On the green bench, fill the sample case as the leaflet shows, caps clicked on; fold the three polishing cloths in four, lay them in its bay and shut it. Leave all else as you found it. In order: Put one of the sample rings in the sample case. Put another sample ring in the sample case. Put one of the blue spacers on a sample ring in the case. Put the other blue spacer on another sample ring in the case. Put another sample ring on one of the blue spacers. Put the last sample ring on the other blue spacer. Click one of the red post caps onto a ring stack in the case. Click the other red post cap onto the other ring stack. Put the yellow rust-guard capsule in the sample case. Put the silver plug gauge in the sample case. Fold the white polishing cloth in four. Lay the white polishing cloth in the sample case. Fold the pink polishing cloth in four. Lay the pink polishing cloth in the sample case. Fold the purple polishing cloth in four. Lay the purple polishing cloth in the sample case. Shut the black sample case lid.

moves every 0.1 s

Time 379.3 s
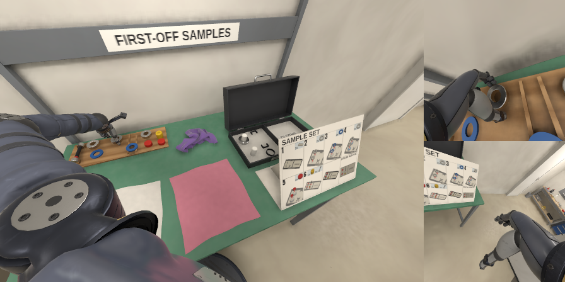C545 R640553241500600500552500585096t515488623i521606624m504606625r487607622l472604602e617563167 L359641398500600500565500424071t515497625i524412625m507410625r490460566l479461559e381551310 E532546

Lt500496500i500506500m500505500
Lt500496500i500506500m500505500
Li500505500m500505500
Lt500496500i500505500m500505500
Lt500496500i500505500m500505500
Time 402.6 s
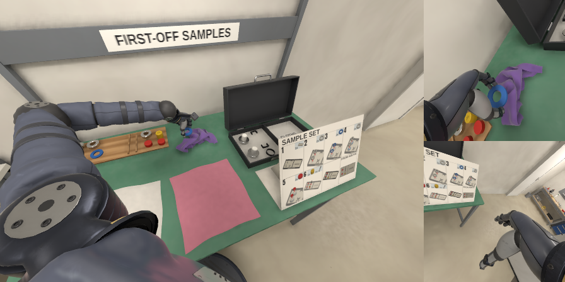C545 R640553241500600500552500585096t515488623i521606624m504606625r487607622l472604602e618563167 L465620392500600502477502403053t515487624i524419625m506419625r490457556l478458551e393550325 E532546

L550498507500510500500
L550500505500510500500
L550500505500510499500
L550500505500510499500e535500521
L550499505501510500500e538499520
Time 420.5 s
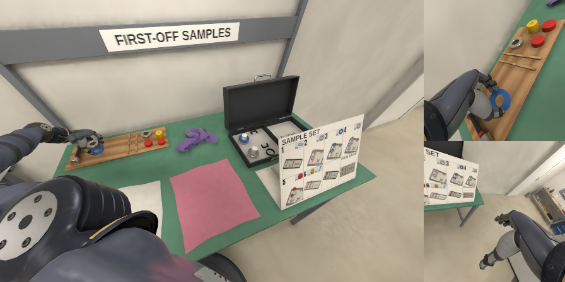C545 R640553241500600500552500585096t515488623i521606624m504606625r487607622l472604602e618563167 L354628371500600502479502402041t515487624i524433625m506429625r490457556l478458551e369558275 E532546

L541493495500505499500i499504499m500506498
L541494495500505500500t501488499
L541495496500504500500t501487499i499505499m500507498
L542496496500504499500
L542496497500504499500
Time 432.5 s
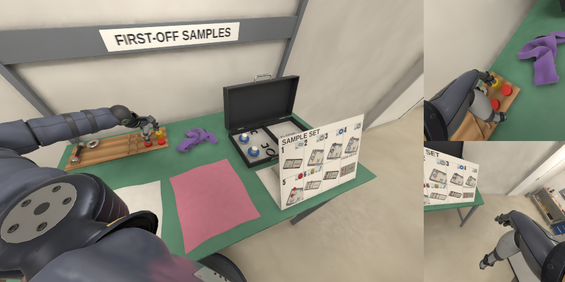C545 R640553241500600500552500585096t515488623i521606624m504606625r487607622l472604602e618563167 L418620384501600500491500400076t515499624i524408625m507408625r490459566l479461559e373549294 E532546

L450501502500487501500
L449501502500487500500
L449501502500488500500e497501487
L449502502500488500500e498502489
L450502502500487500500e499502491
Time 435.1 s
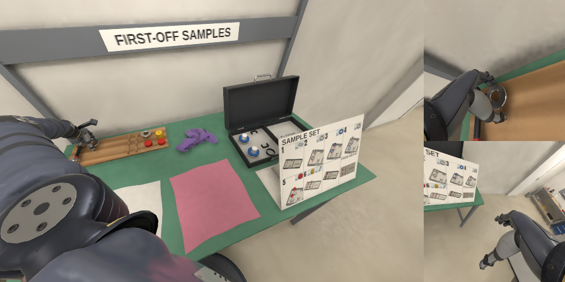C545 R640553241500600500552500585096t515488623i521606624m504606625r487607622l472604602e618563167 L330641388500600500557500418074t515498624i524409625m507409625r490459566l479461559e382552311 E532546

Lm500505500
Lt500494500i500506500m500505500
Lt500495500m500505500
Lt500495500i500505500m500505500
Lt500500501i500505500m500505500
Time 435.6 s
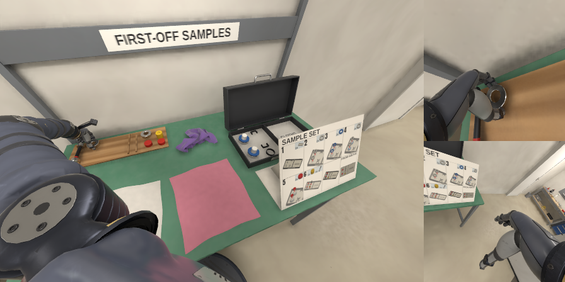C545 R640553241500600500552500585096t515488623i521606624m504606625r487607622l472604602e618563167 L331641388500600500557500418057t515490624i524418625m506417625r490459566l479461559e382552311 E532546

Lt500501500i500505500m500505500
Li500500501m500505500
Lt500496500i500501500m500501500
Lt501485499i499505499m500503499r500500498l500500498
Lt501476497i499510498m500508498r500500497
Lt502475497i499511499m500510498l500500497
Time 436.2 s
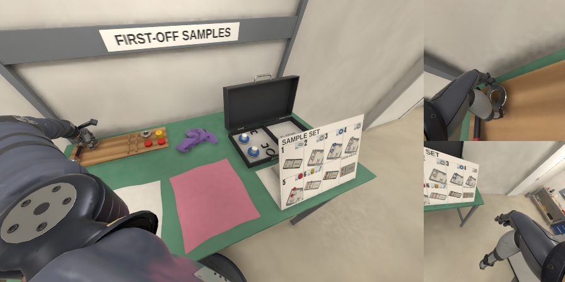C545 R640553241500600500552500585096t515488623i521606624m504606625r487607622l472604602e618563167 L331641388500600500557500418053t515488624i524420625m506420625r490459564l479461558e382552311 E532546

Lt502476496i499513498m499512497r500500497
Li499514498r500500497l501499498
Ll501499498
Lt501476496r500500497l501499498
L501495500
L501486500500501500500r500500497l500500498
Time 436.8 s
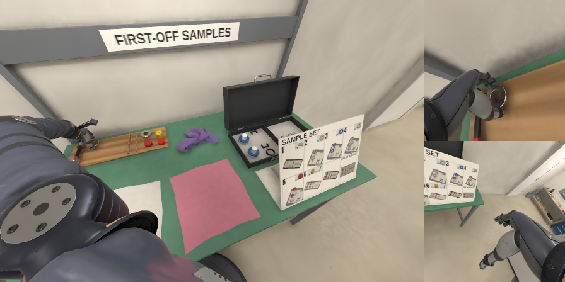C545 R640553241500600500552500585096t515488623i521606624m504606625r487607622l472604602e618563167 L331640388500600500556500417052t515488624i524421625m506421625r491459560l479460554e381552310 E532546

L503476500501503499500e485496476
Re500500499 L507466499501505500500r499499498l500500498e485494473
L518466499500506500500e485492470
L534472501500508500500
L546479503501508500500r500499499l500499499
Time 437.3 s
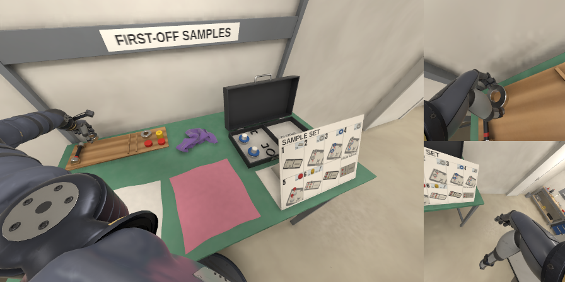C545 R640553241500600500552500585096t515488623i521606624m504606625r487607622l472604602e618563167 L339626388501600500548500413052t515488624i524421625m506421625r490459557l479459552e374549296 E532546

L550485503500507500500
L550489503500507500500
L551492502500507500500r500499499
L551494502500507500500
L551496502500508499500
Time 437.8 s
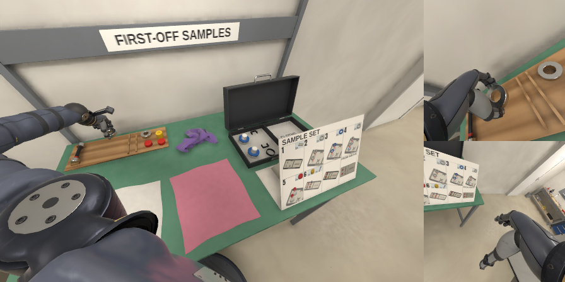C545 R640553241500600500552500585096t515488623i521606624m504606625r487607622l472604602e618563167 L366621390500600501537501407052t515488624i524421625m506421625r490458556l478459551e372545291 E532546

L551497502500508499500e500503502
L551498503500509500500
L551498503500510500500
L551498503499510499500
L551498503499510499500
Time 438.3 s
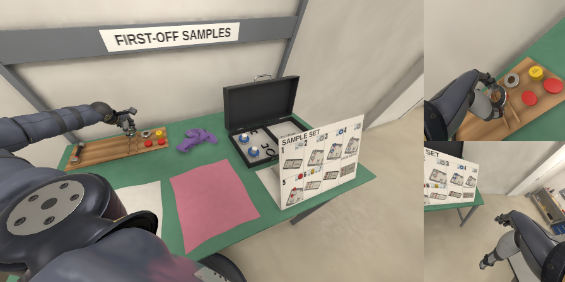C545 R640553241500600500552500585096t515488623i521606624m504606625r487607622l472604602e618563167 L393620391500600501521501402052t515488624i524421625m506421625r490457556l478459551e373546294 E532546

L551498503500510500500
L550498503500510500500
L551498504500510499500
L551498504500509500500
L551498504500509500500
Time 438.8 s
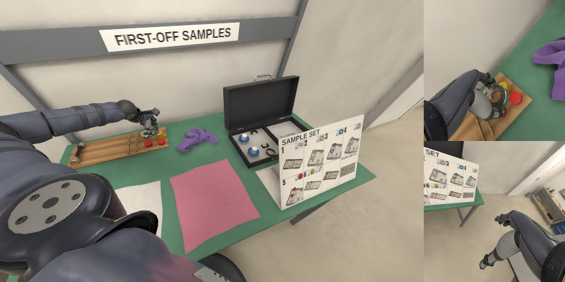C545 R640553241500600500552500585096t515488623i521606624m504606625r487607622l472604602e618563167 L421620393500600500502500400052t515488624i524421625m506421625r490457556l478459551e378548304 E532546

L551498503500510500500
L551498503500510499500
L550498503500509499500
L550498503500509500500
L550499503500510500500
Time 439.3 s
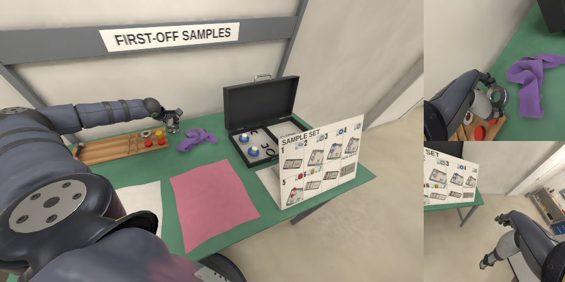C545 R640553241500600500552500585096t515488623i521606624m504606625r487607622l472604602e618563167 L448619395501600500485500401052t515488624i524421625m506421625r490457556l478459551e387550318 E532546

L550499503500510500500e524502527
L550498503500509500500
L551497503501509500500
L551499502501510500500
L550498502500510499500
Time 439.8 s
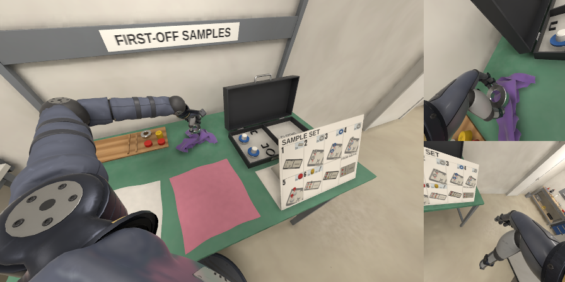C545 R640553241500600500552500585096t515488623i521606624m504606625r487607622l472604602e618563167 L476619397500600500467500406052t515488624i524421625m506421625r490457556l478459551e401552331 E532546

L550499502500509499500
L551499501500509500500e534500520
L551499501501509500500
L550500501501508500500
L550503500500507500500
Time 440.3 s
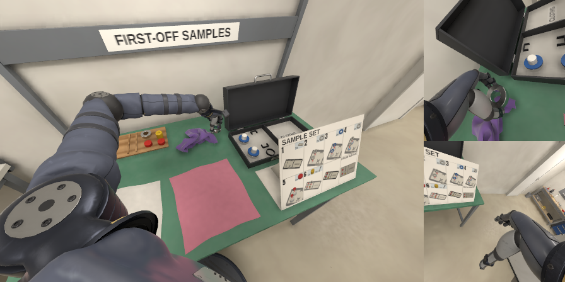C545 R640553241500600500552500585096t515488623i521606624m504606625r487607622l472604602e617563167 L503620398500600500451500413052t515488624i524421625m506421625r490457556l478459551e420554342 E532546

L550504499500507500500
L550506499500507499500e543504511
L550507499501507499500
L546506499501506500500
L540505498500505500500
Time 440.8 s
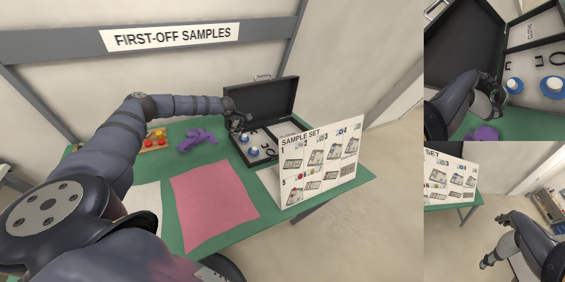C545 R640553241500600500552500585096t515488623i521606624m504606625r487607622l472604602e617563167 L530624398500600500441500420052t515488624i524421625m506421625r490457556l478459551e443557347 E532546

L531504499500505499500
L523503499501504499500
L514501499
hold
hold
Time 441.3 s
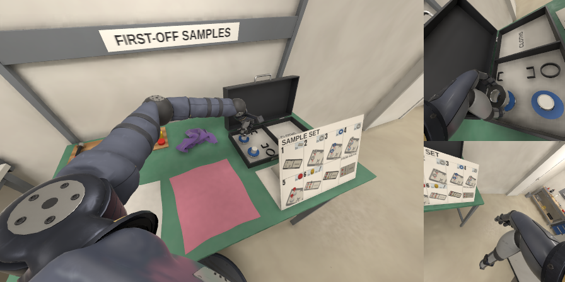C545 R640553241500600500552500585096t515488623i521606624m504606625r487607622l472604602e617563167 L541626397501600500436500423052t515488624i524421625m506421625r490457556l478459551e453559347 E532546

hold
hold
L500499500
L500500500
L500501499
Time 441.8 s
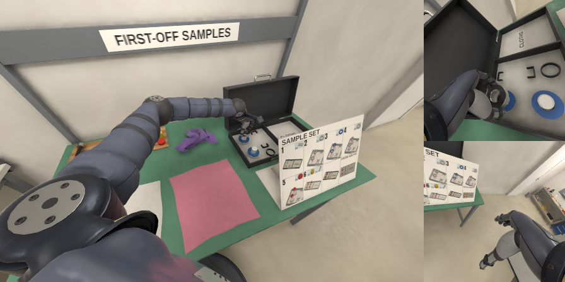C545 R640553241500600500552500585096t515488623i521606624m504606625r487607622l472604602e617563167 L541626397501600500437501423052t515488624i524421625m506421625r490457556l478459551e453559347 E532546

L499502499
L499503499
L499504500
L500504500
L500504500m501512498
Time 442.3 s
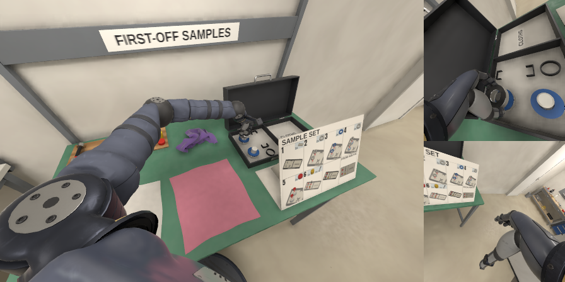C545 R640553241500600500552500585096t515488623i521606624m504606625r487607622l472604602e617563167 L541629397501600500436501423052t515488624i524421625m506421625r490457556l478459551e453561346 E532546

L500504500
L500504499
L500504499
L500505499e504499501
L500505499
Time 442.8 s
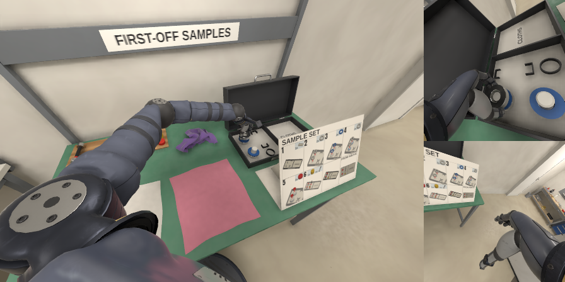C545 R640553241500600500552500585096t515488623i521606624m504606625r487607622l472604602e618563167 L541632397501600500437501423052t514488624i524421625m507421625r490457556l478459551e454562346 E532546

L500504500
L499504500
L500504499
L500504500
L500504500t503476496i498513498m500512497
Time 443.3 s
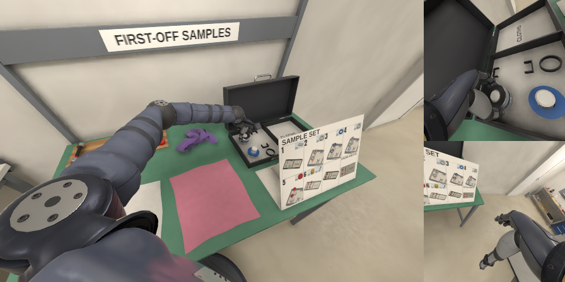C545 R640553241500600500552500585096t515488623i521606624m504606625r487607622l472604602e618563167 L541635397501600500437501423052t514488624i524421625m507421626r490457556l478459551e455563346 E532546

L500503499
L500502499
L500502499
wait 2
L500499500
hold
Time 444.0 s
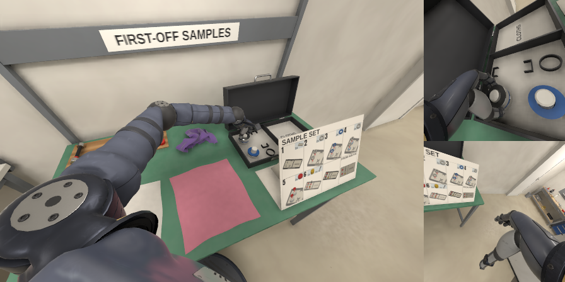C545 R640553241500600500552500585096t515488623i521606624m504606625r487607622l472604602e618563167 L541636397501600500436500423052t515488624i524421625m507421625r490457556l478459551e455563346 E532546

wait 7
Lt501487499i499507500m500506499
Lt499500500i500501500m500501500
Lt500502500i500498500m500499500
Lt500503500i500497500m500497500
Lt500503500i500496500m500496500
Lt500507500i500493500m500491500r500501502l500501501
Lt500508500i500490500m500489500r500503503l501503503
